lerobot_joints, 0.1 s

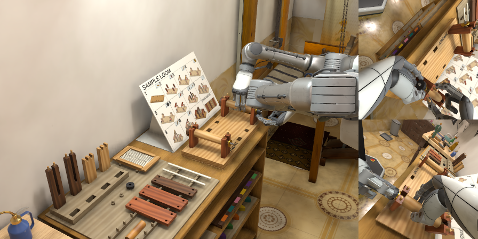R joints 58 21 -42 74 83 -89 -60, 662 -21 848, 2 -8 -100, -39 92 -8, 30, tips 14 24 134, 26 70 136, 7 70 136, -11 47 60. L joints 70 -1 -101 82 36 -115 -65, 592 -58 840, 92 40 -1, 17 -38 91, 23, tips 15 -31 134, 28 -72 136, 5 -67 134, -12 -47 60. Torso joints 707. Base. Camera -424 1069 1678, 71 -49 -51, -58 -82 -2
{"right_j1.pos": 58.5, "right_j2.pos": 20.7, "right_j3.pos": -42.2, "right_j4.pos": 74.2, "right_j5.pos": 82.8, "right_j6.pos": -88.9, "right_j7.pos": -60.5, "right_grip.pos": 28, "right_thumb_x.pos": 14.2, "right_thumb_y.pos": 24.0, "right_thumb_z.pos": 134.2, "right_index_x.pos": 26.1, "right_index_y.pos": 69.7, "right_index_z.pos": 135.7, "right_middle_x.pos": 7.4, "right_middle_y.pos": 69.7, "right_middle_z.pos": 135.6, "right_ring_x.pos": -11.5, "right_ring_y.pos": 46.6, "right_ring_z.pos": 60.3, "left_j1.pos": 70.1, "left_j2.pos": -1.0, "left_j3.pos": -100.6, "left_j4.pos": 82.4, "left_j5.pos": 36.0, "left_j6.pos": -114.9, "left_j7.pos": -64.9, "left_grip.pos": 22, "left_thumb_x.pos": 15.3, "left_thumb_y.pos": -31.0, "left_thumb_z.pos": 134.1, "left_index_x.pos": 27.6, "left_index_y.pos": -72.2, "left_index_z.pos": 136.2, "left_middle_x.pos": 5.0, "left_middle_y.pos": -67.3, "left_middle_z.pos": 134.4, "left_ring_x.pos": -11.5, "left_ring_y.pos": -47.0, "left_ring_z.pos": 60.0, "t1.pos": 706.9, "forward.pos": 0.0, "left.pos": 0.0, "turn_left.pos": 0.0}

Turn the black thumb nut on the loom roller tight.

{"right_j1.pos": 58.5, "right_j2.pos": 20.7, "right_j3.pos": -42.2, "right_j4.pos": 74.1, "right_j5.pos": 82.8, "right_j6.pos": -88.9, "right_j7.pos": -60.6, "right_grip.pos": 30, "right_thumb_x.pos": 13.7, "right_thumb_y.pos": 21.0, "right_thumb_z.pos": 134.2, "right_index_x.pos": 26.1, "right_index_y.pos": 71.5, "right_index_z.pos": 135.4, "right_middle_x.pos": 7.4, "right_middle_y.pos": 72.4, "right_middle_z.pos": 135.7, "right_ring_x.pos": -11.5, "right_ring_y.pos": 46.7, "right_ring_z.pos": 60.3, "left_j1.pos": 70.0, "left_j2.pos": -1.0, "left_j3.pos": -100.4, "left_j4.pos": 82.8, "left_j5.pos": 36.1, "left_j6.pos": -115.3, "left_j7.pos": -64.8, "left_grip.pos": 23, "left_thumb_x.pos": 14.8, "left_thumb_y.pos": -29.0, "left_thumb_z.pos": 133.6, "left_index_x.pos": 27.7, "left_index_y.pos": -74.4, "left_index_z.pos": 136.3, "left_middle_x.pos": 5.1, "left_middle_y.pos": -70.4, "left_middle_z.pos": 134.5, "left_ring_x.pos": -11.6, "left_ring_y.pos": -47.0, "left_ring_z.pos": 60.0, "t1.pos": 707.0, "forward.pos": 0.1, "left.pos": 0.0, "turn_left.pos": 0.0}
